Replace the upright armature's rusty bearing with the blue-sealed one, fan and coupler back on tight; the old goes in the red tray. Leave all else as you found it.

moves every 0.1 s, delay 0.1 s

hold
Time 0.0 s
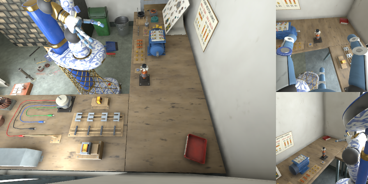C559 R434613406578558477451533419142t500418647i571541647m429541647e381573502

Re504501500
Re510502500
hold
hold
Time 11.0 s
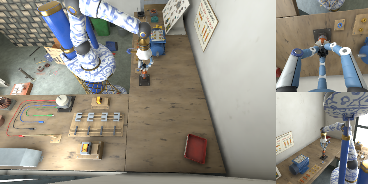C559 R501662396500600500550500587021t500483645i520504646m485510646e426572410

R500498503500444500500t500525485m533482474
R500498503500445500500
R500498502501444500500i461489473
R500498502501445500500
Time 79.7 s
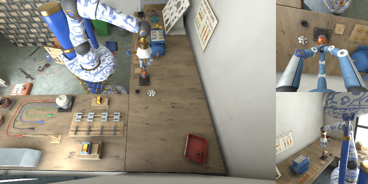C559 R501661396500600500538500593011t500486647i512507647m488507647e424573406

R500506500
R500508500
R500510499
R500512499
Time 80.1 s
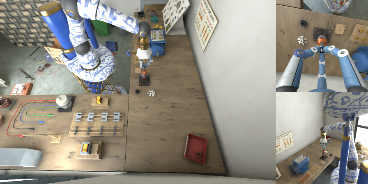C559 R501662396500600500538500593011t500486646i512507646m488507646e425573406

R500512500
R499512500
Rt500502500i499500500m502499500
Rm502499499
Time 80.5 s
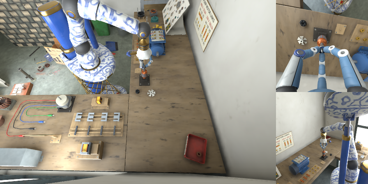C559 R501663396501600500538500593011t500486646i512506645m488507646e425573406

hold
hold
R500513500
R500516500
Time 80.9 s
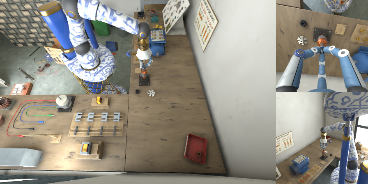C559 R501663396501600500538500593011t500487646i511507645m488507645e425573406

R500519500
R500520500
R500519500
R500519500
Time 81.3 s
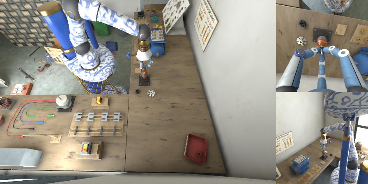C559 R501665396501600500538500593010t500488646i511507644m487507645e425574405

R500519500
R500519500
hold
hold
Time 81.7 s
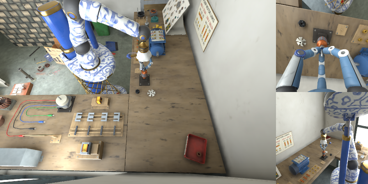C559 R501667396501600499538500593009t500488645i509506642m486507646e426574405

R500508500i501500502m502500500
R500498500501501501500t500500501i499500500m501500500
R500487500t500499500i501501500m499501500
R501476498t500498499i501501499m498501500
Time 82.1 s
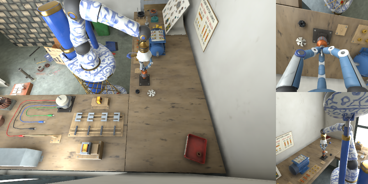C559 R501666396500600500538500592010t500488646i510506644m487507646e426574405

R503469491499500500500t500497499i502501500m497502500
R506468482499501500500t500489500i510505502m492505500
R510480469497503497500t500490501i510505503m493504501
R513495458495506493500t500492501
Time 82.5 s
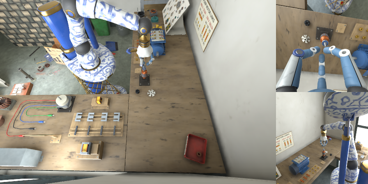C559 R503654392500600499539501592017t500484645i512508643m484509646e424573406

R514509456494510489500m498502501
R512519459494514485500i502501501
R508533470496516484500t500499500i502501501
R504543483497515485500
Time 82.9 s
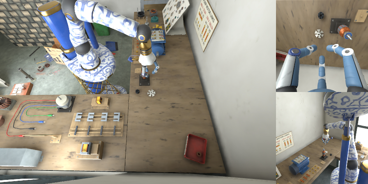C559 R509656374515598490552500585032t500476646i520512646m479512647e424574402

R501549492500515489500
R500547499503514495500
R500537500504511502500
R500526501505507506500
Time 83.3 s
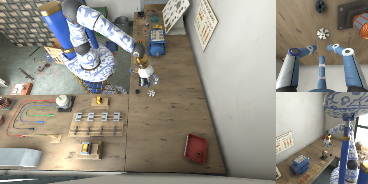C559 R510676369527595486569491571033t500475646i521512646m479512647e426576400

R500513500504503505500
hold
hold
hold
